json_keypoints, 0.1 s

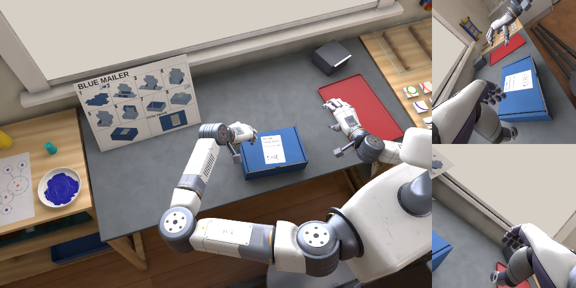R 468 -199 152, 61 -6 -79, 79 -8 61, 63, tips 15 8 125, 21 85 125, 4 85 125, -12 86 121, -27 88 109. L 508 148 151, 1 -5 -100, -11 99 -5, 63, tips 15 -8 124, 21 -85 125, 4 -86 125, -12 -86 122, -28 -88 109. Base. Camera 20 509 1349, 40 -21 -89, -47 -88 0
{"right": {"points": [394.5, -191.3, 247.1, 435.2, -195.5, 126.9, 500.3, -202.5, 177.8], "thumb": [14.6, 7.5, 124.6], "index": [20.8, 85.5, 125.0], "middle": [3.7, 85.4, 125.1], "ring": [-12.1, 85.8, 121.2], "little": [-27.5, 87.7, 109.0]}, "left": {"points": [507.5, 153.7, 271.3, 503.7, 189.2, 149.5, 513.0, 106.7, 153.5], "thumb": [15.5, -7.7, 123.8], "index": [21.0, -85.5, 125.2], "middle": [4.4, -86.2, 125.3], "ring": [-12.5, -85.8, 121.7], "little": [-27.6, -87.8, 109.4]}, "base": [0.0, 0.0, 0.000]}

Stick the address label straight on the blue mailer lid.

{"right": {"points": [394.3, -191.2, 246.8, 435.0, -195.5, 126.6, 500.1, -202.6, 177.5], "thumb": [14.7, 7.6, 124.7], "index": [20.7, 85.7, 125.0], "middle": [3.7, 85.5, 125.1], "ring": [-12.1, 86.1, 121.2], "little": [-27.0, 88.1, 109.0]}, "left": {"points": [535.6, 202.7, 288.2, 529.7, 235.0, 165.4, 546.1, 153.5, 171.5], "thumb": [15.5, -7.6, 123.8], "index": [21.1, -85.3, 125.3], "middle": [4.5, -86.4, 125.2], "ring": [-12.5, -85.7, 121.8], "little": [-27.6, -87.7, 109.4]}}
